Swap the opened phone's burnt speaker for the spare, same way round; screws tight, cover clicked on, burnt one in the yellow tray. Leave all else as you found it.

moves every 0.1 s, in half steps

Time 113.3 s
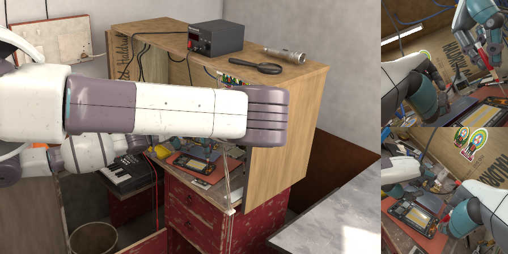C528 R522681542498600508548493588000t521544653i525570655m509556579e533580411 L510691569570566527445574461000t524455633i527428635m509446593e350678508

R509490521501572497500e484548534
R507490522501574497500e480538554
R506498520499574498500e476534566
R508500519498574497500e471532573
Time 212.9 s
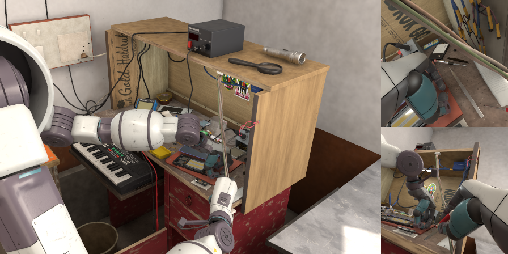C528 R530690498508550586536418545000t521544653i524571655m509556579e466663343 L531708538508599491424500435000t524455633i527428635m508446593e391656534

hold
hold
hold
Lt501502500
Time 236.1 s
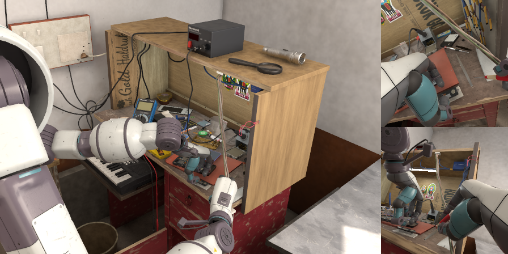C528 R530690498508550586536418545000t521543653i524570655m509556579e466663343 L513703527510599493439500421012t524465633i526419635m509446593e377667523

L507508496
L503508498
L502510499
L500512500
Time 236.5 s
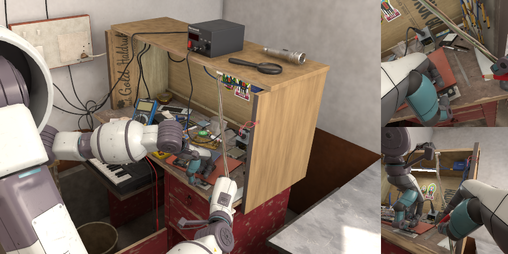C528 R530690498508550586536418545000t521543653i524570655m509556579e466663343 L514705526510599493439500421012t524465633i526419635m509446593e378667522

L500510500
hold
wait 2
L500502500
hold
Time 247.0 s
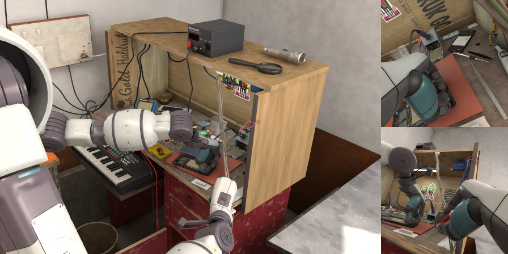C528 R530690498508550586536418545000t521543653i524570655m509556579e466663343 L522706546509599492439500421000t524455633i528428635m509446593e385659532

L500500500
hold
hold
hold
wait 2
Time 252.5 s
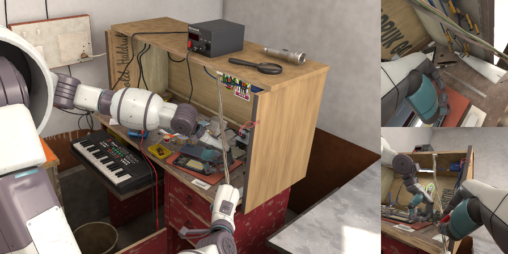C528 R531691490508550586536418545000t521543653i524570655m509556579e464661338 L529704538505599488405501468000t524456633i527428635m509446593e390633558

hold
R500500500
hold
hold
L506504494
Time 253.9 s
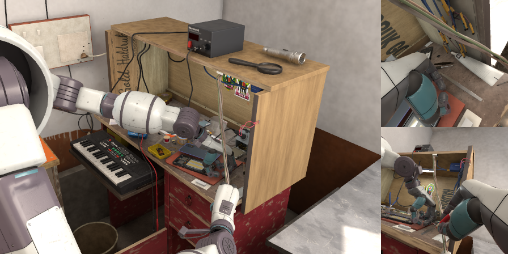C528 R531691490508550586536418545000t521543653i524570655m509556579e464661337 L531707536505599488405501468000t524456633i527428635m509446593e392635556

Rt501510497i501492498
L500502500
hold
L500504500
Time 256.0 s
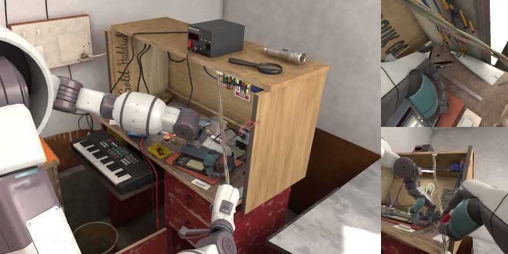C528 R531691490508550586536418545000t521544653i524571655m509556579e464661337 L531708536505599488405501468000t524451633i528433636m509446593e392635555

Lt500500501i500501500
Lt500499499i500502498m500500498
Li500503499m500500496
Lt500498499
Lm500500496
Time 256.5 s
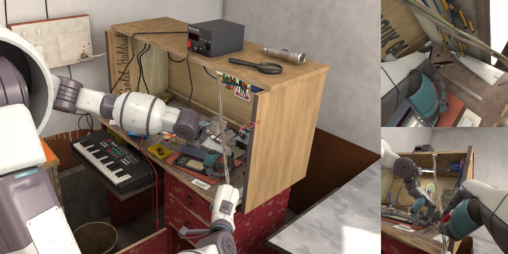C528 R531691490508550586536418545000t521544653i524571655m509556579e464661337 L531708536505599488405501468000t524451633i528435636m509446589e392635555

Lm500500496
hold
hold
hold
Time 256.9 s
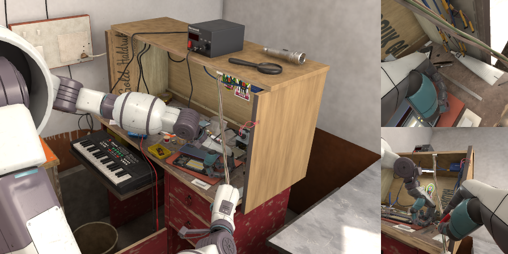C528 R531691490508550586536418545000t521544653i524571655m509556579e464661337 L531708536505599488405501468000t524451633i528435636m509446586e392635555

hold
hold
Rt502509498i502491497
hold
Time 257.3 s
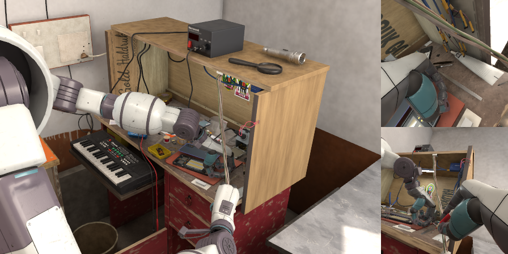C528 R531691490508550586536418545000t521543653i525570655m509556579e464661337 L531708536505599488405501468000t524451633i528435636m509446586e392635555

hold
Li500501499
hold
Lt500499499
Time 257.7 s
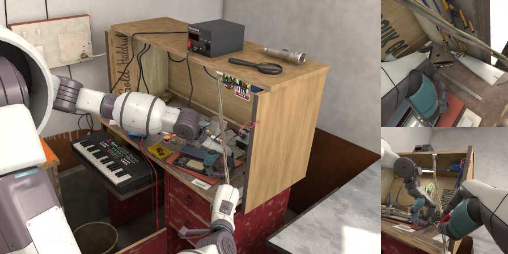C528 R531691490508550586536418545000t521543653i525570655m509556579e464661337 L531708536505599488405501468000t524451633i528435635m509446586e392635555

hold
hold
hold
hold
hold
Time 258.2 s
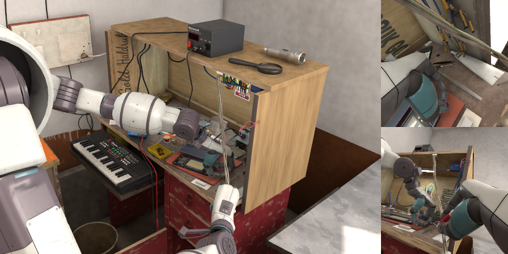C528 R531691490508550586536418545000t521543653i525570655m509556579e464661337 L531708536505599488405501468000t524452633i528435635m509446586e392635555

hold
L500498500
hold
L500496500
L500496500501500502500
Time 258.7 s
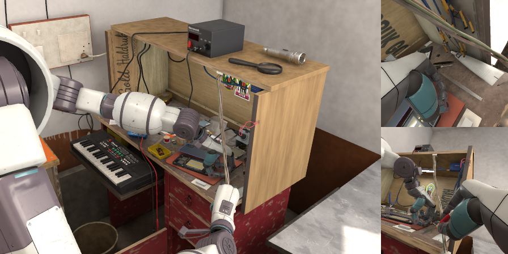C528 R531691490508550586536418545000t521543653i525570655m509556579e464661337 L531707536505599488405501468000t524452633i528435635m509446586e392635555

L496494498510504501500
L491494494520510501500
L485496491527512501500
L485496491529512500500
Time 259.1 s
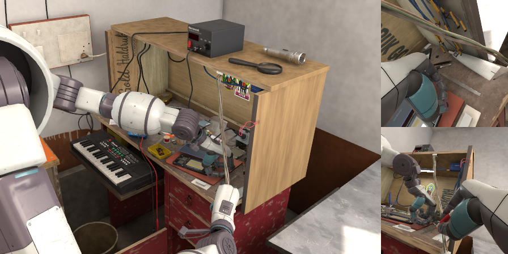C528 R531691490508550586536418545000t521543653i525570655m509556579e464661337 L530706535504600500404503473000t524452633i528435635m509446586e392634556

L483498489529514500500
L483498489532514501500
L483496489532514501500
L482498488530514502500
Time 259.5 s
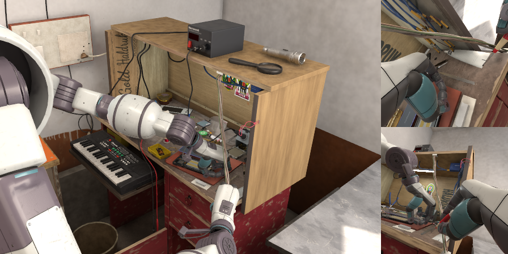C528 R531691490508550586536418545000t521543653i525570655m509556579e464661337 L526705534505598521402508484000t524452633i528435635m509446586e390634557

L483498489530514502500
L486500490530514502500e502494503
L489500490532514501500e506494501
L495498492532514501500e509496499
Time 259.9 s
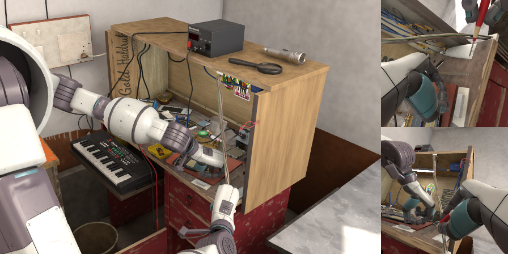C528 R531691490508550586536418545000t521543653i525570655m509556579e464661337 L524705533507592538401510495000t524452633i528435635m509446586e390634557

L497500492532514501500e511498495
L500500493533514500500e514498496
L501500494534514502500t500498499i500502499
Rt503509497 L498502494534514502500
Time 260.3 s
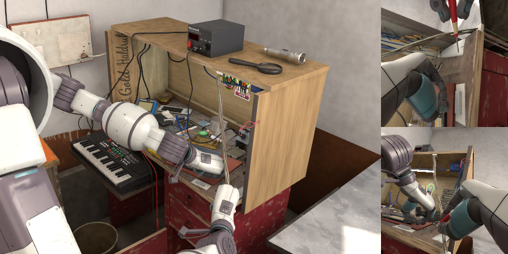C528 R531691490508550586536418545000t521543653i525570655m509556579e464661337 L524704533512581557401510507000t524451633i528435635m509446586e393633556

L499500496534514502500
L498502494533514500500
L499502496532516501500
L498504494532516501500
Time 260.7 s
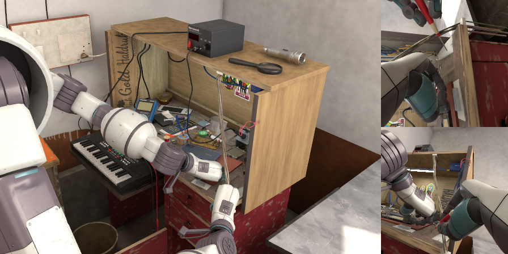C528 R531691490508550586536418545000t522543653i525570655m509556579e464661337 L524704532519564575402505521000t524451633i528435635m509446586e394634555

L499502496534514502500e514494496
L498504494532514501500
L501500497522508500500
Li501501499
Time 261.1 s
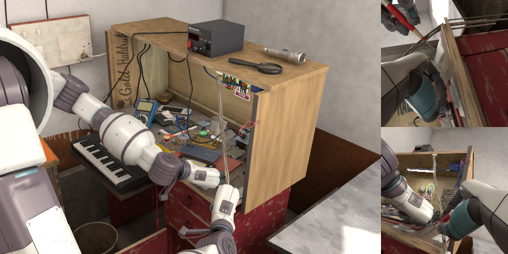C528 R531691490508550586536418545000t522543653i525570655m509556579e464661337 L524703532526548584405500530000t524451633i528435635m509446586e396633554

hold
hold
Lt501499500
L500502500
hold
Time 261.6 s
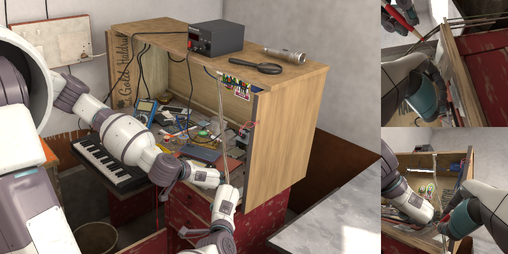C528 R531691490508550586536418545000t522543653i525570655m509556579e464661337 L524703532526547584405500530000t524451633i529434635m509446586e397633554

L500504500
L500504500
hold
L500502500
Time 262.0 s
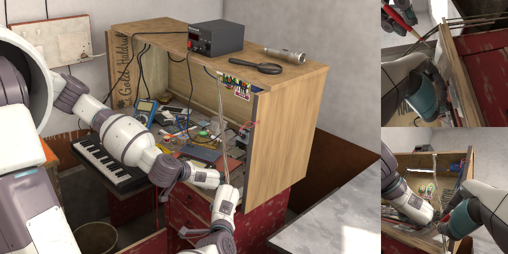C528 R531691490508550586536418545000t522543653i525570655m509556579e464661337 L524704532526547584405500530000t524451633i529434635m509446586e397633554

L500504500t500498499i499502499
hold
L500504500
Lt500498500
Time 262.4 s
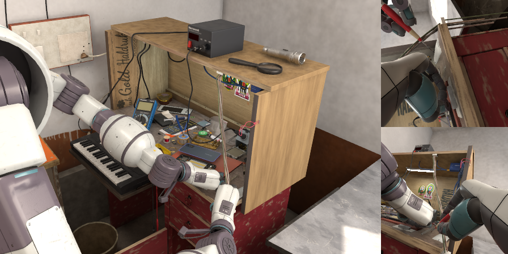C528 R531691490508550586536418545000t522543653i525570655m509556579e464661337 L524704532526547584405500530000t524451633i528435635m509446586e397634554

L500504500
L500504500t500499500
L500500500
hold
Li500501499
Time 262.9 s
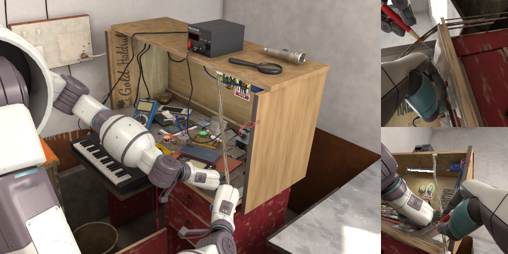C528 R531691490508550586536418545000t522543653i525570655m509556579e464661337 L524705532526547584405500530000t524451633i528435635m509446586e397634554

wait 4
Lt500500499i501500500m500500501
Lt500503500i500496500m500500503
Lt500504500i499494500m500498504
Lt500504501i499494501m500500506
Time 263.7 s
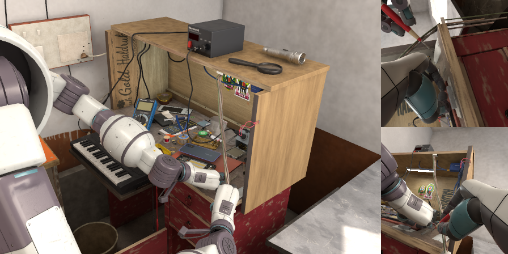C528 R531691490508550586536418545000t522543653i525570655m509556579e464661337 L524705532526547584405500530000t524454633i527430635m509445589e397634554

Li499496501
Lt500501500m500500502
Lm500500501
Li500501500
Li500501500
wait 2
L500492500
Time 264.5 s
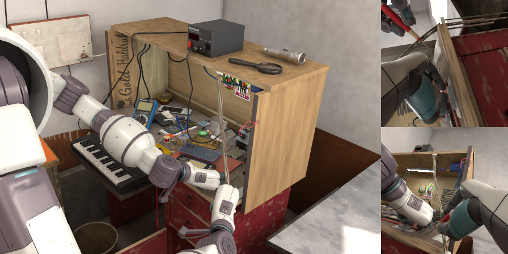C528 R531691490508550586536418545000t522543653i525570655m509556579e464661337 L524705532526547584405500530000t524456633i527428636m509446593e397634554

L498484501499502498500
L495474508490506488500
L494472516480512473500
L492470524473516463500e423500536
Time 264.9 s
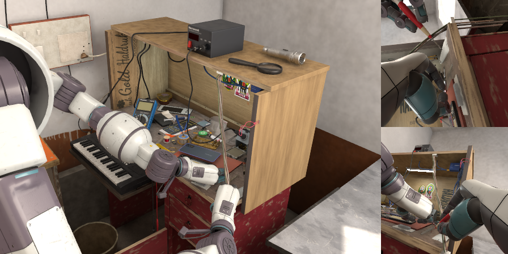C528 R531691490507550586536418545000t522543653i525570655m509556579e464661337 L524700533534550580406510533000t524456633i527428636m509446593e391633557

L496472527474516460500e423504528
L512470530477514465500e444506517
L534472530480514470500e470506505
L548472533483512473500e487506499
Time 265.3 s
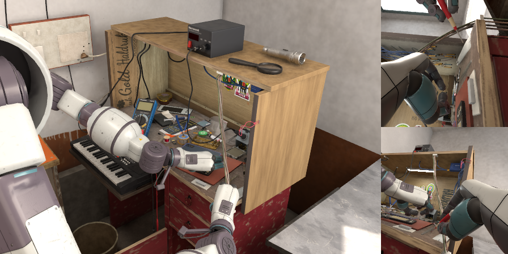C528 R531691490508550586536418545000t522543653i525570655m509556579e464661337 L526695537551552568414535537000t524456633i527428636m509446593e380634561

L552474536484512475500e497510495
Rt501509498 L551476534485510477500e503514491
L550476532485510477500e510514486
L555476526487508480500
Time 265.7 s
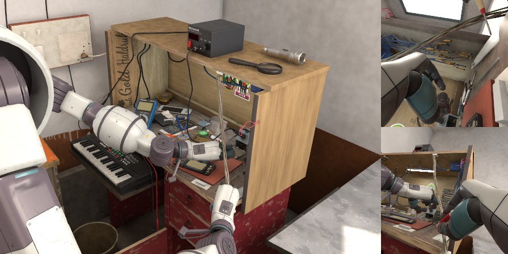C528 R531691490508550586536418545000t522543653i525570655m509556579e464661337 L538689544566549557426556538000t524456633i527428636m509446593e381636560

L559482521490506485500
L563484516492504488500
L560484518492504488500e545500481
L542488513
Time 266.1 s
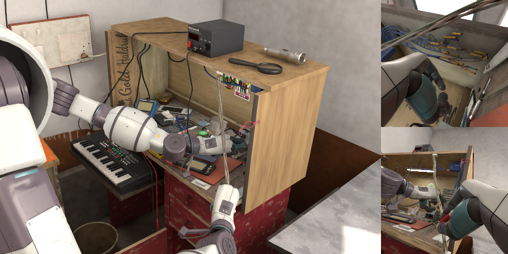C528 R531691490508550586536418545000t522543653i525570655m509556579e464661337 L551685548572546551433565536000t524456633i527428636m509446593e389637555

L516494506498502497500
hold
hold
L500500500
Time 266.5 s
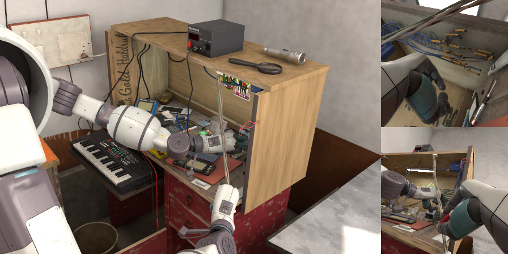C528 R531691490508550586536418545000t522543653i525570655m509556579e464661337 L553684549573546550434566536000t524456633i527428636m509446593e390637555

hold
L489504498498498501500
L460506493493496507500
L435510488486494511500
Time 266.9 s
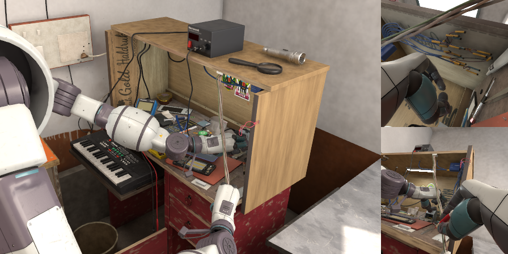C528 R531691490508550586536418545000t522543653i525570655m509556579e464661337 L552685548573547550433566535000t524456633i527428636m509446593e387637556

L426510486480490518500e447486532
L433512484475488524500e464472536
L443516482469484530500e482458538
L452522481464482533500e498454534
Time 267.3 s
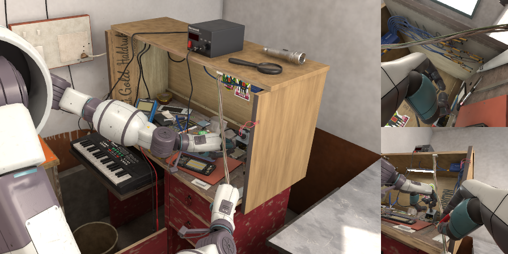C528 R531690490508550586536418545000t522543653i525570655m509556579e464661338 L535689545559566546421559517000t524456633i527428636m509446593e379633562

L466524481461480535500e519452529
L481524486460480538500e533450521
L493524485460482538500e548452514
L501524490462482537500e553452508
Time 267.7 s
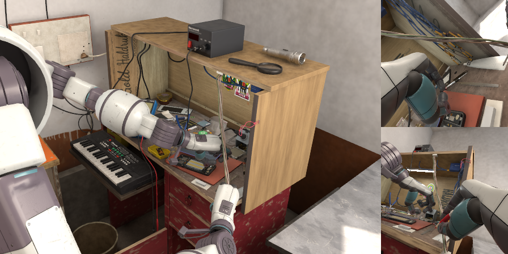C528 R531690490508550586536418545000t522543653i525570655m509556579e464661338 L529695541535589531408539493000t524456633i527428636m509446593e384624566

L505528492462480537500e557456503
L507530496461480535500e558462498
L506536501459480536500
L507532503466484532500
